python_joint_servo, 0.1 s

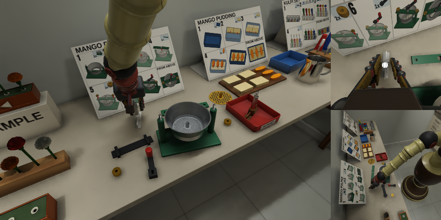R joints -11 32 36 67 -27 22 46, 806 108 64, 43 -9 -90, -21 -98 0, 28. Torso joints 255. Base. Camera 256 168 506, 72 -24 -65, -37 -93 -7
arm.servo_j([-0.198, 0.559, 0.628, 1.171, -0.466, 0.391, 0.805])
arm.gripper.move(0.028)
torso.move(0.255)
base.move(0.000, 0.000, 0.000)

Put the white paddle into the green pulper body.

arm.servo_j([-0.199, 0.558, 0.628, 1.171, -0.466, 0.391, 0.806])
arm.gripper.move(0.008)
